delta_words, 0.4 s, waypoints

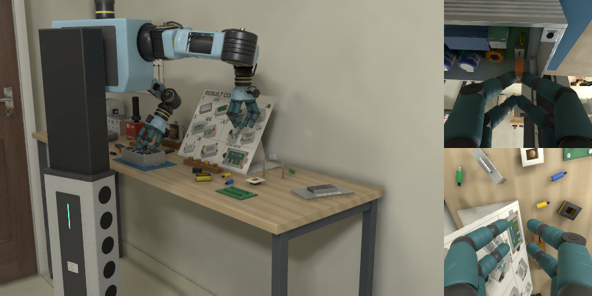R 71 280 1693, 0 100 0, -86 0 -51, 22, tips 19 -19 131, 19 19 131, -19 19 131, -19 -19 131. L -304 393 1831, -47 81 -36, 65 5 -76, 2, tips 18 10 129, 19 -8 130, -19 -5 130, -19 4 130. Base. Camera 461, 0 21 98, 100 1 0

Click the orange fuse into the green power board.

R left 1 tipaway 0 close 1i500500500m500501500r500499500 L down 1 tipaway 0 close 2t500474485i501541464m500538467r500461464 B500500500
